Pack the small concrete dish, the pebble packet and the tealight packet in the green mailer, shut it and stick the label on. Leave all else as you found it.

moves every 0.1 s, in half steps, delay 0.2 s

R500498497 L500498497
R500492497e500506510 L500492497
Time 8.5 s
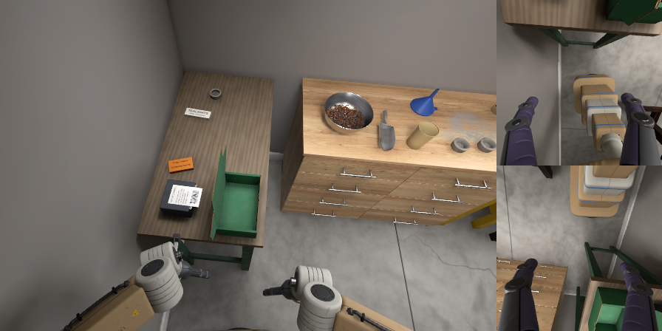C560 R537706268500600500400500498126t500426646i500574647e580626232 L458707279500600500600500501126t500575646i500426647e426629233

R500478497e504508522 L499478496e502486503
R500460497e505502529 L499460496e502472503
R500450497e499486521 L500448497e505462504
R500448497e494468509 L500446497e510460503
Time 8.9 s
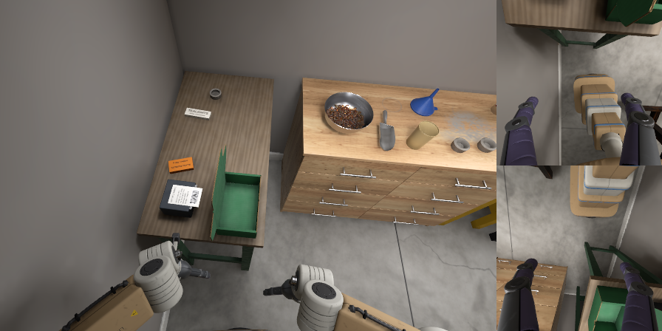C560 R537701268500600500400500499126t500426646i500574647e581627235 L458703279500600500600500501126t500575646i500426647e426626233

R499452496e494460502 L500454497e508464504
R499464496e495464504 L500464497e503468508
R499482498e496480505 Le502484509
L499494498
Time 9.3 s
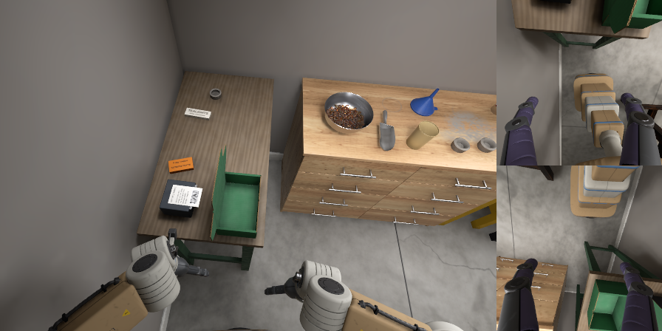C560 R537691268500600500400500498126t500426646i500574647e581619236 L458692279500600500600500501126t500575646i500426647e427617233

hold
hold
hold
hold
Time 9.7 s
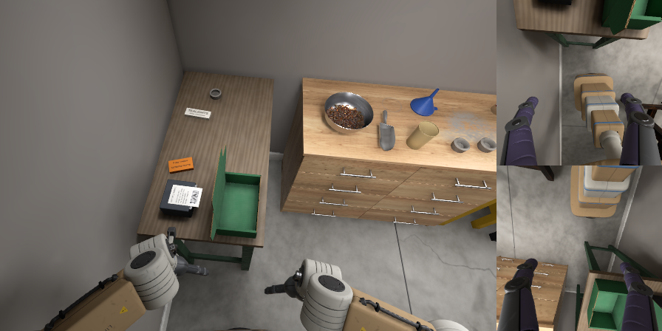C560 R537691268500600500400500498126t500426646i500574647e581618236 L458693279500600500600500501126t500575646i500426647e426617233

B501498503
B502493508
B503487516
B504481523
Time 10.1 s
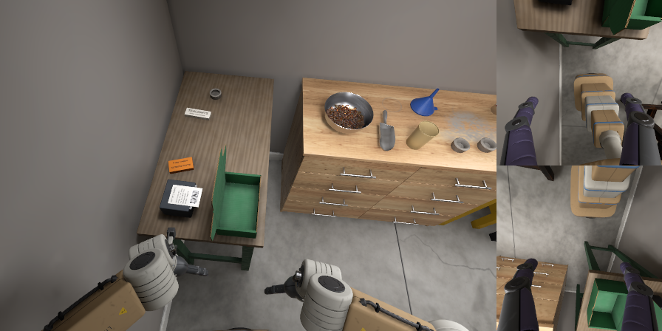C560 R537691269500600500400500497126t500426646i500574647e581618238 L458693279500600500600500503126t500575646i500426647e427616233

B506475530
B508469537
B510464544
B512459550
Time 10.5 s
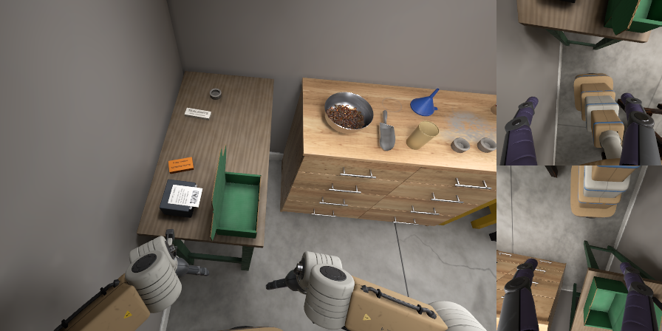C560 R539691274500600500401500489126t500426646i500574647e585618247 L459692277500600500599500511126t500575646i500426647e432617229

B514454556
R503498498 B515449562
B516445567
B518441573
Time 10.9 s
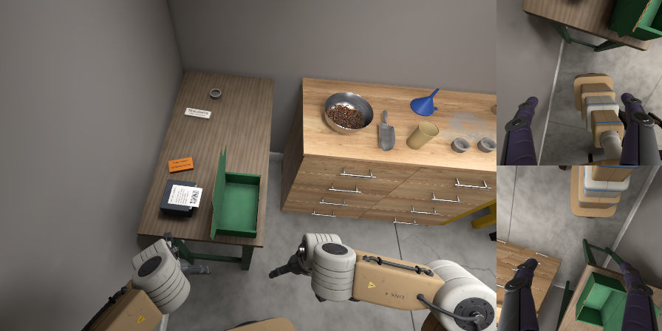C560 R541691286500600500404500471126t500426646i500574647e591618265 L462693275500600500596500529126t500575646i500426647e442617224

B519438576
B519437577
B521433582
B522432584
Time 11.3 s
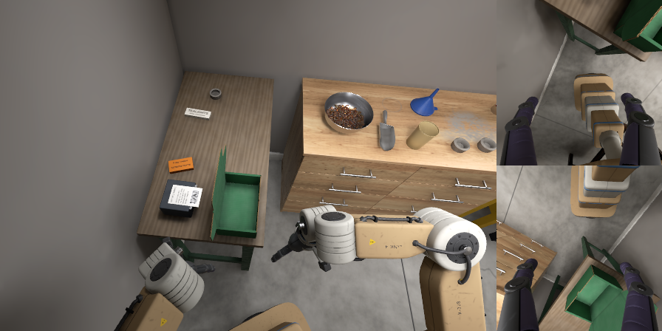C560 R540691300500600500412500453126t500426646i500574647e593618291 L465693273500600500588500547126t500575646i500426647e457617219

B522430586
B523428589
B522429587
B523427589
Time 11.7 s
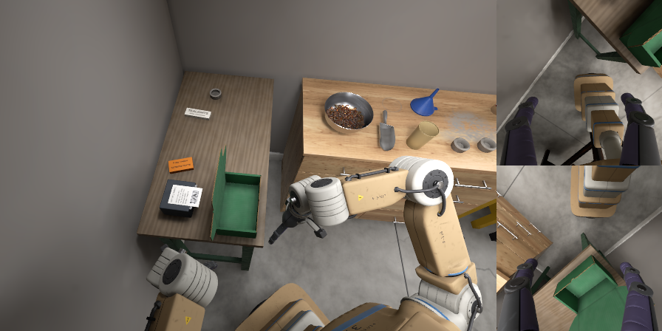C560 R535691318500600500428500431126t500426646i500574647e589618321 L470692272500600500572500569126t500575646i500426647e475617217

B523429588
B523429587
B522432584
B521434582
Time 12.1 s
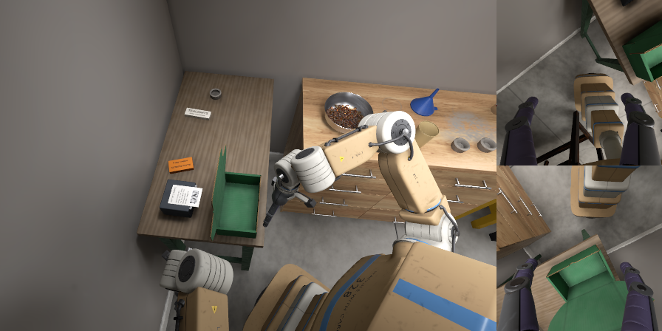C560 R526691333500600500448500415126t500426646i500574647e578618350 L475692272500600500552500585126t500575646i500426647e494617220

B520435580
B519438575
B518441571
B516446566
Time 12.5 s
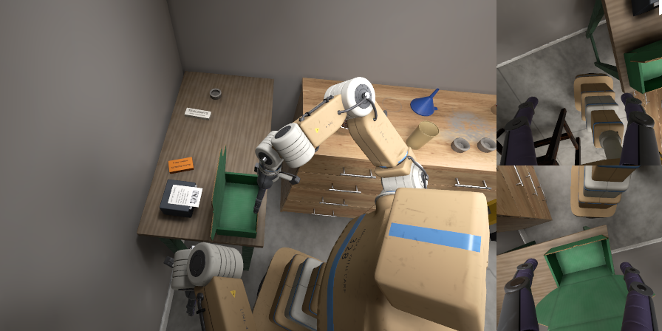C560 R516691344500600500468500405126t500426646i500574647e562618372 L479692273500600500532500595126t500575646i500426647e509617227

B515450562
B513455555
B511459550
B510464544
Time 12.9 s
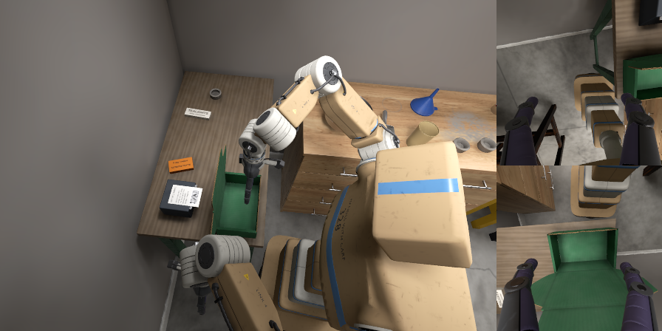C560 R507691350500600500483500401126t500426646i500574647e546618387 L481692274500600500517500599126t500575646i500426647e520616234

B508470537
B506477528
B505482522
B504487515
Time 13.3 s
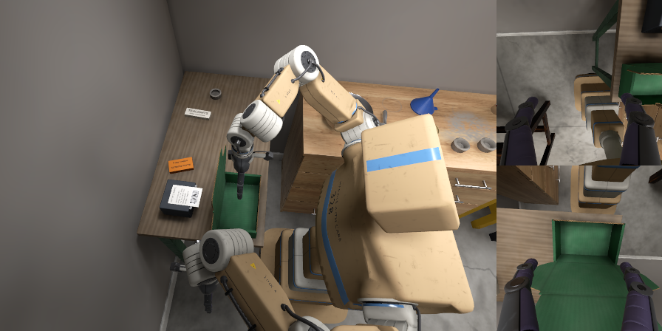C560 R499691354500600500495500400126t500426646i500574647e535618394 L483692275500600500505500600126t500575646i500426647e526616240

B501494507
hold
hold
hold
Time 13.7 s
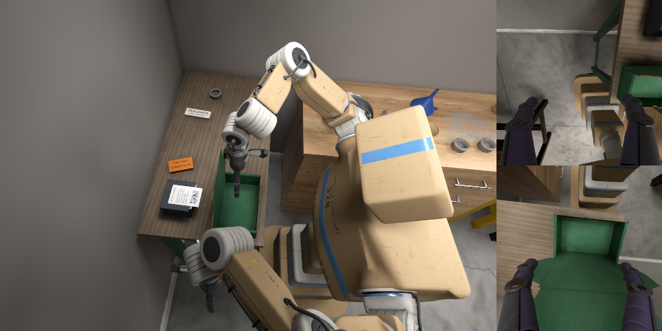C560 R498691354500600500497500400126t500426646i500574647e532618396 L483692276500600500503500600126t500575646i500426647e527616241

hold
hold
hold
hold
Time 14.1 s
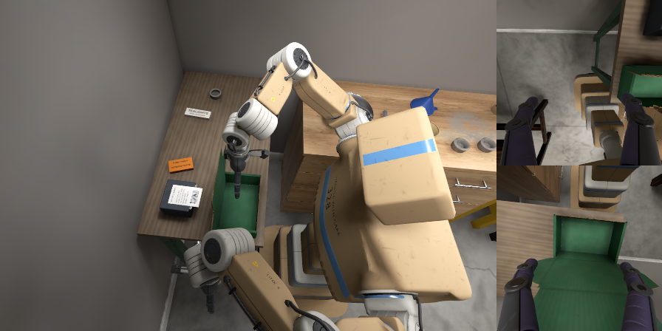C560 R498691354500600500497500400126t500426646i500574647e532618396 L483692275500600500503500600126t500575646i500426647e527616241

R505496519498500504500t500502500i500498500e508496524
R506498541496500511500t500512500i500488500e522490551
R505510559494498515500e533492573
R506524571494498515500t500510499i500489499e538498579
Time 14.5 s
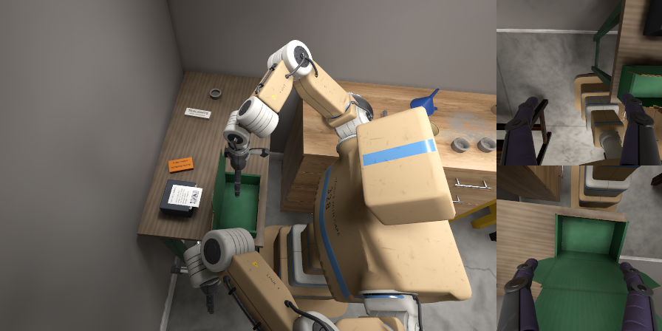C560 R498691358497600499497499400123t500430647i500570647e534617401 L483692275500600500503500600126t500575646i500426647e527616241

R507534582492498516500t500507499i500490499e542508591
R506538591492498519500t500506500i500489500e544526604
R505540596490498520500t500506500i500495500e548544609
R502540599491500522500t500506500i500494500e551564607
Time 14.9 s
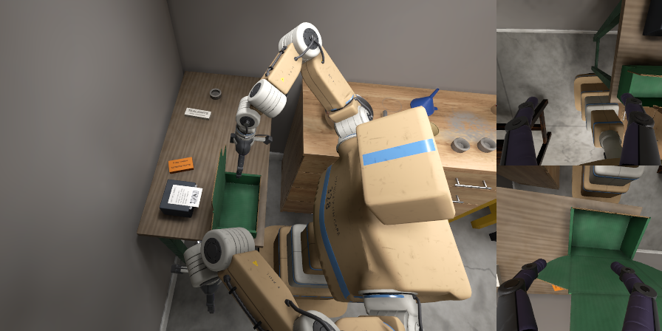C560 R498698374485599493499493400096t500442646i500555646e543619421 L483692275500600500503500600126t500575646i500426647e527616241

R499540601491500522500t500507500
R498538600494500522500t500503501i500487500
R494536600494502522500t500500501i500499500
R491534597494502522500t500499500i500499500
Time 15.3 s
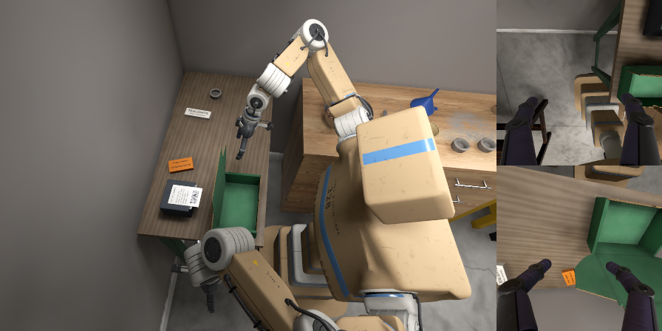C560 R497707395470594486501486401082t500449646i500548646e556633443 L483692276500600500503500600126t500575646i500426647e527617241

R485534597496504521500t500502499i500504500
R484534601497506520500
R481532600501506517500i500502500
R480528599503508518500
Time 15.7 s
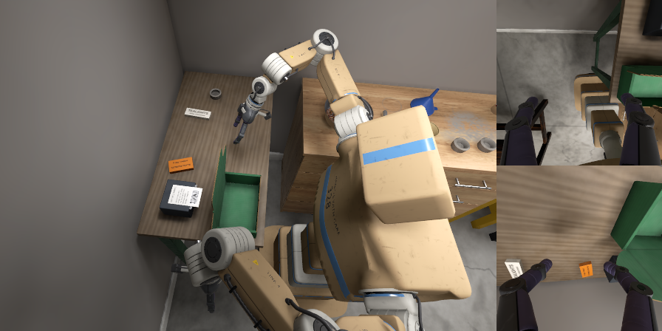C560 R494715416456588483501482402081t500450646i500548647e571650454 L483692276500600500503500600126t500575646i500426647e527617241

R477526598503510518500
R478526600505512516500
R476526601507512515500
R477524598508514514500
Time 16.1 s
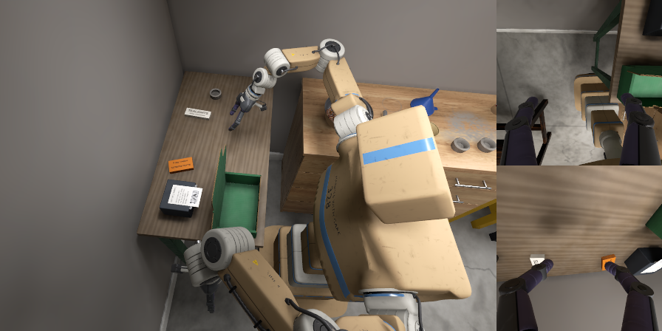C560 R489721438446583487497483401081t500451646i500548647e580659457 L483692276500600500503500600126t500575646i500426647e527617241

R478524597510514513500
R481524597510516510500
R481524597510516510500
R480522596513516510500
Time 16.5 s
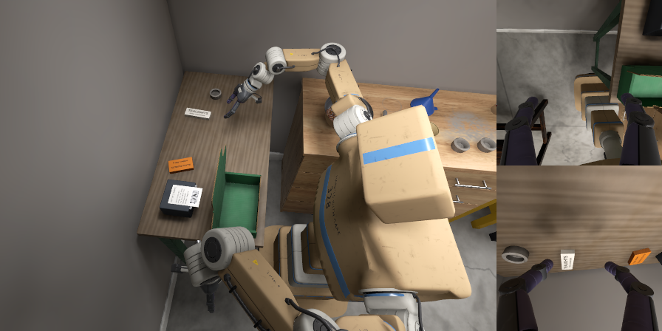C560 R484728459439579497489488401081t500451646i500549647e581662457 L483692276500600500503500600126t500575646i500426647e527617241

R483522586512516509500
R484520575510514507500
R485516559508512507500
R486512544506508505500
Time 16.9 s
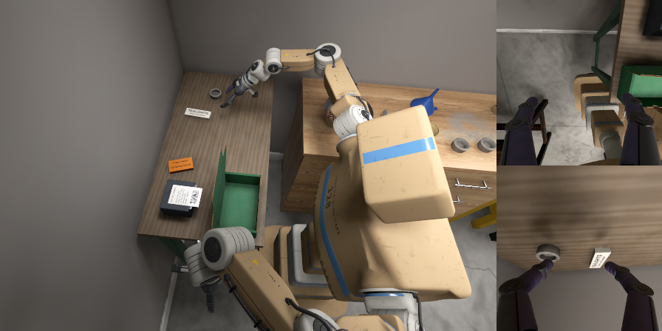C560 R480734480435575511478495403081t500451646i500549647e577662457 L483692276500600500503500600126t500575646i500426647e527617241

R491506524
R496498505502502503500
R500494497
hold
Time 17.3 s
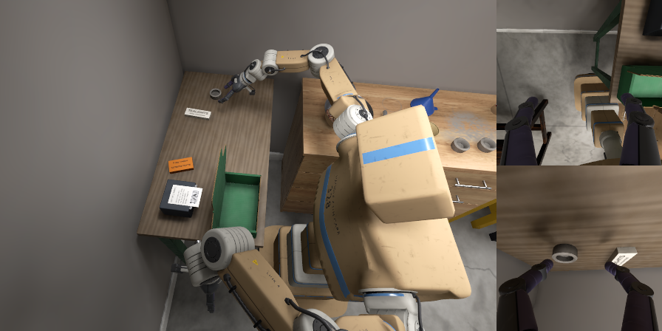C560 R478736485434573514476497403081t500451646i500549647e574663456 L483692276500600500503500600126t500575646i500426647e527617241

R500494497500500500500
hold
R502494506
R507492522501504502500
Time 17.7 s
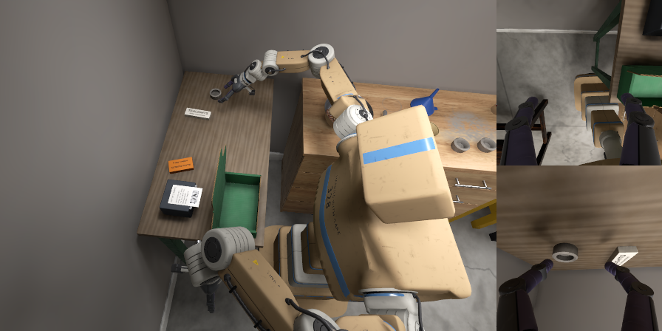C560 R478736485433573515475497403081t500451646i500549647e574663456 L483692276500600500503500600126t500575646i500426647e527617241

R505494534504506502500
R500500530506510505500
R487512522506508505500
R474526515504506502500
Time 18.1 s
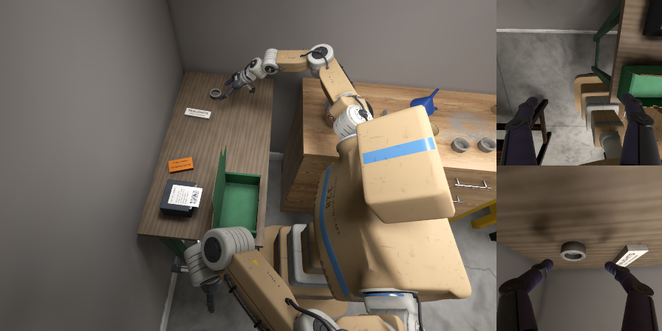C560 R478736492433571520471499404081t500451646i500549647e573663456 L483692276500600500503500600126t500575646i500426647e527617241

R466534511
R464534509
R470528507501500502500
R478522504
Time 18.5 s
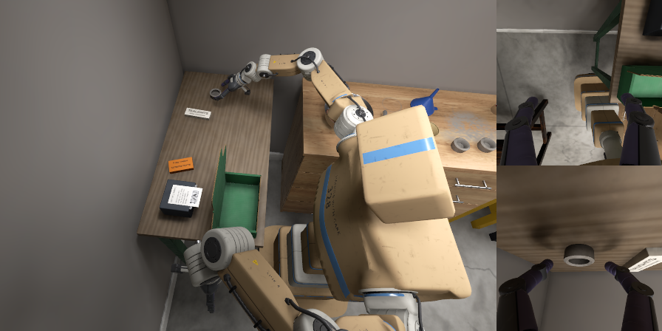C560 R471743495433571521469500405081t500451646i500549647e562666452 L483692276500600500503500600126t500575646i500426647e527617241

R487514502
hold
hold
hold
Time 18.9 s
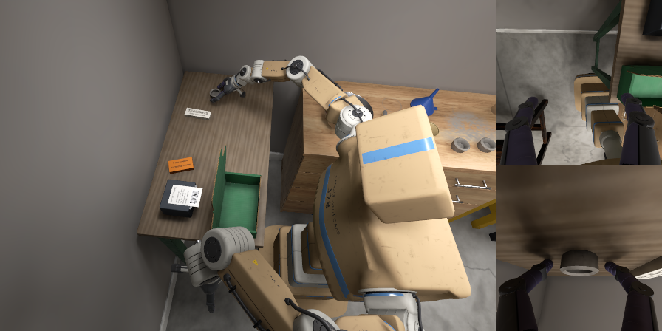C560 R468747496433571521470500405081t500451646i500549647e556671449 L483692276500600500503500600126t500575646i500426647e527617241

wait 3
R504492495
R505490494
hold
R505494496
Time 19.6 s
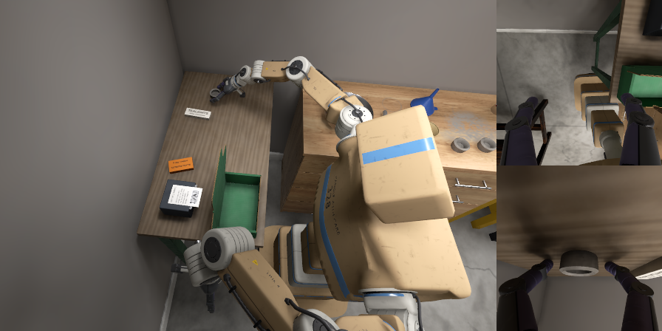C560 R468747496433571522469500405081t500451646i500549647e557670450 L483692276500600500503500600126t500575646i500426647e527617241

hold
hold
Rt500509500i500490500
Rt500512500i500488500
Ri500488500
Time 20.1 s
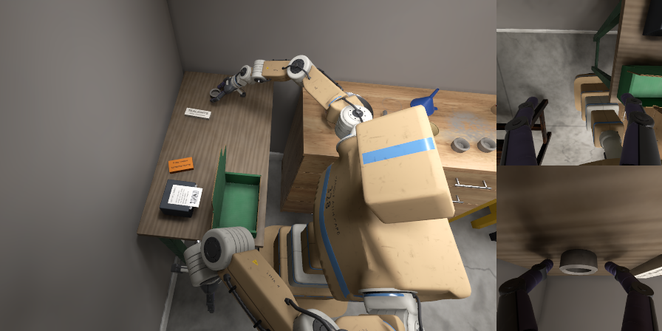C560 R468746495433571522469500405072t500455646i500544647e557670450 L483692276500600500503500600126t500575646i500426647e527617241

Rt500510500i500490500
Rt500503500i500495499
Rt500506499i500490498
Rt500508499i500487498
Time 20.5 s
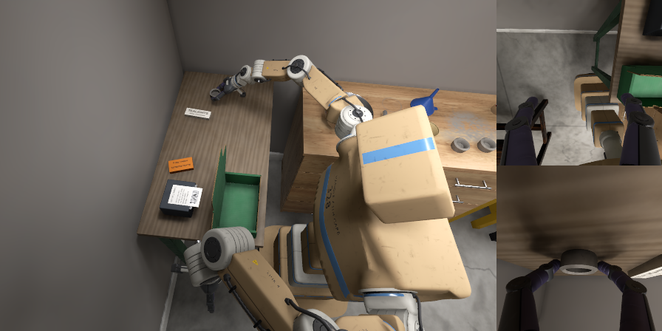C560 R468746495433571522469500405054t500464646i500535646e557670450 L483692276500600500503500600126t500575646i500426647e527617241

hold
R502488496t500510499i500487498
R504472495i500486497
R506458488500498500500e514482509
R509454473499494496500e523482510
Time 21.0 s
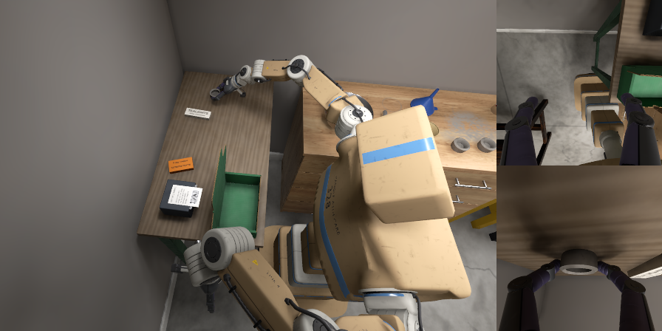C560 R468744495433571522469500405052t500465646i500534646e558668450 L483692276500600500503500600126t500575646i500426647e527617241

R512456453500490493500e524476512
R516462432500486490500e528476511
R520468417502484489500e528478514
R523472405500480487500
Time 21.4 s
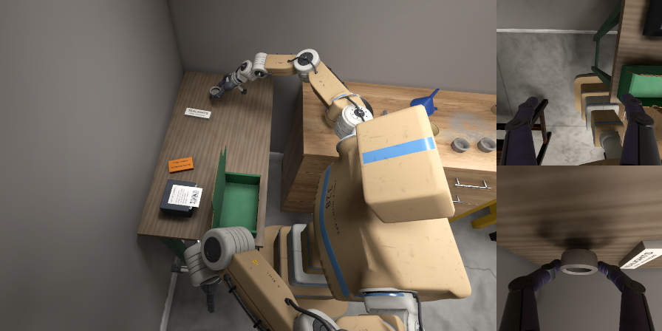C560 R469737489434573518474501403052t500465646i500533646e565663453 L483692276500600500503500600126t500575646i500426647e527616241

R525474398499478486500
R529476393499474486500
R529476393498474487500
R532478393498472487500
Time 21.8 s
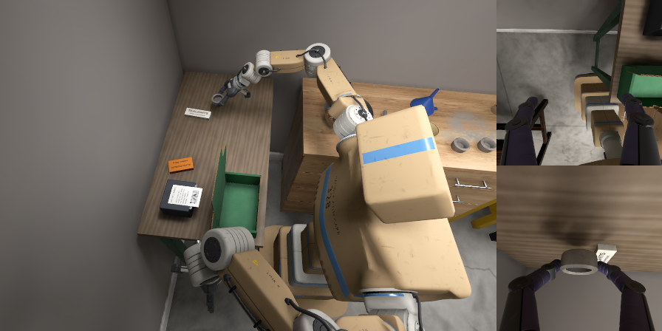C560 R474732469439579510488503401052t500465646i500533646e571661455 L483692276500600500503500600126t500575646i500426647e527617241

R534480393498472487500
R536478392496470488500
R538478391496468488500
R539478393496468488500
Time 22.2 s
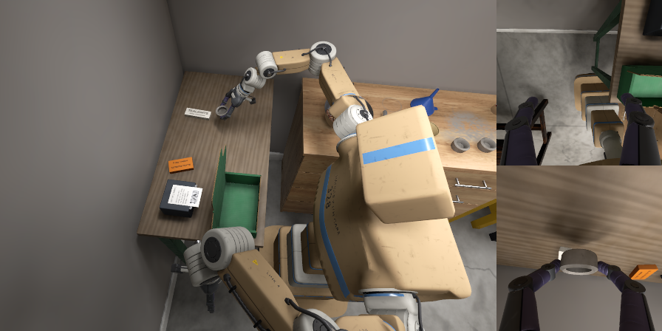C560 R481729447445584498508503400052t500465646i500533646e573659456 L483692276500600500503500600126t500575646i500426647e527617241

R540480394496468491500e489486496
R543480394494466492500e489484496
R544480396494466492500e486484495
R544480396494464492500
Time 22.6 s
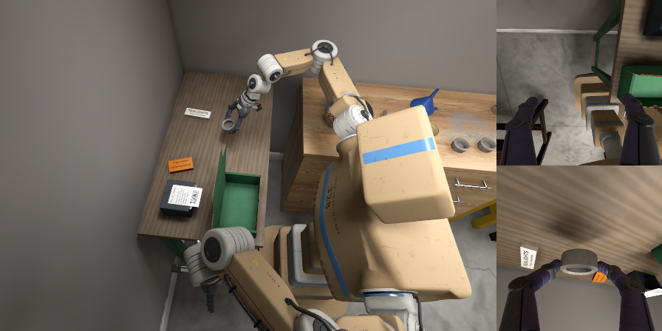C560 R489725426453587485530500405052t500465646i500533646e572657456 L483692276500600500503500600126t500575646i500426647e527617241

R544480393494464495500
R543480394493464498500
R542482393492464499500
R536482392492464499500
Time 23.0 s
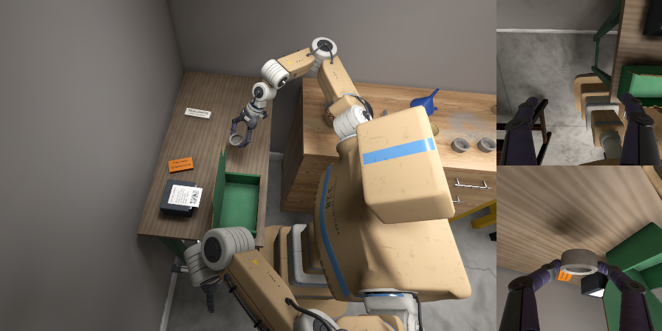C560 R498721404461588472553496415052t500465646i500533646e569655454 L483692276500600500503500600126t500575646i500426647e527617241

R533484392490464500500
R527486387491464502500e446476476
R518488388491466504500e440476470
R508488388489466506500
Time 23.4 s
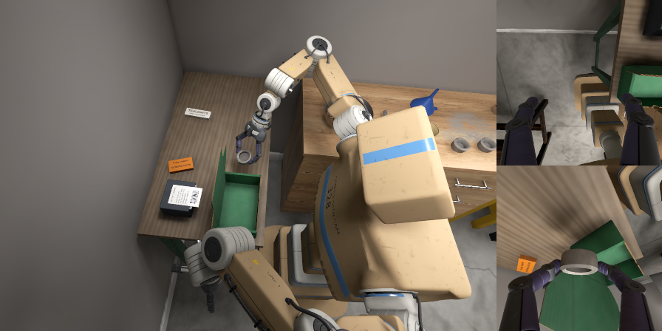C560 R505718382470586458572492432052t500465646i500533646e561651451 L483692276500600500503500600126t500575646i500426647e527617241

R498492386489466506500
R488498388490468507500
R480504392489470508500
R477510404489472508500e434510447
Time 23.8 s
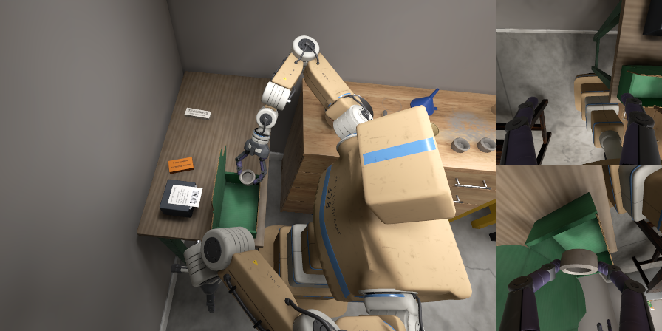C560 R506717359478582447587492451052t500465646i500533646e546648442 L483692276500600500503500600126t500575646i500426647e527617241

R477514420490476507500
R480520437492482506500
R484520457494488505500
R491512479
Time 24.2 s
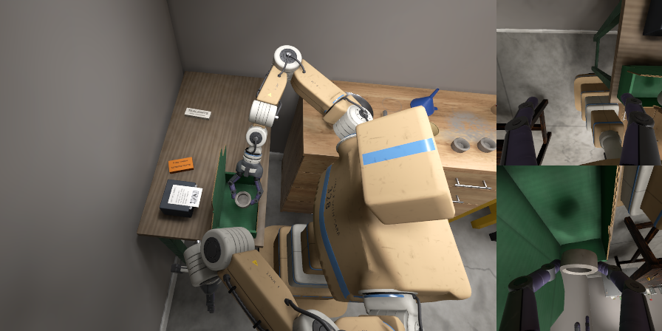C560 R502720340485577438595494469052t500465646i500533646e534651431 L483692276500600500504500600126t500575646i500426647e527616241

R498502494500498503500
hold
hold
hold
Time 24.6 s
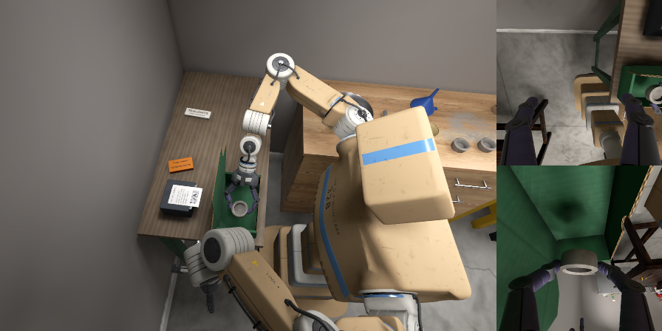C560 R500722336486576436596495474052t500465646i500533646e532653429 L483692276500600500503500600126t500575646i500426647e527616241

hold
R500498500
hold
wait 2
R501510492497494502500
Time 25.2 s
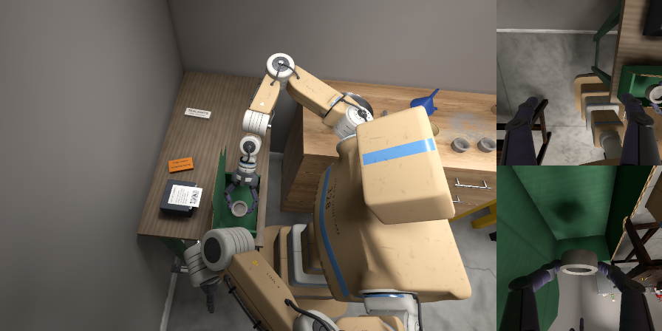C560 R500722337486576436596495474052t500465646i500533646e532653429 L483692276500600500503500600126t500575646i500426647e527616241

R499526483495488504500
R497544480492482506500
R494552479492480509500
R498558484493484508500
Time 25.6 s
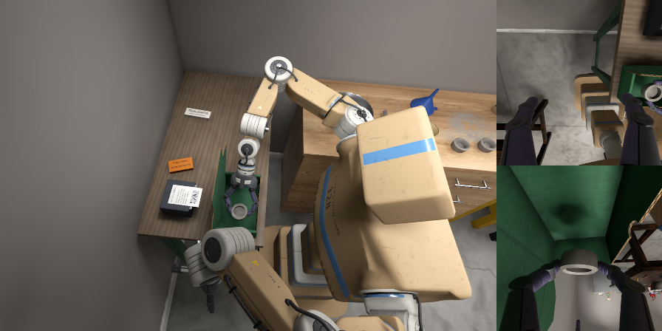C560 R499728334490574433598497481052t500465646i500533646e530657428 L483692276500600500503500600126t500575646i500426647e527616241

R502558489496488505500
R502554493498494504500
R502544496t500510498i500487498e493526488
R502532499
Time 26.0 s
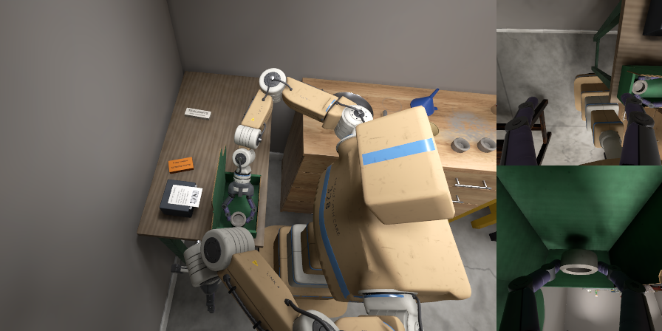C560 R499740331494571430600500491052t500465646i500533646e528667425 L483692276500600500503500600126t500575646i500426647e527616241

R500520500
R502510499
hold
hold
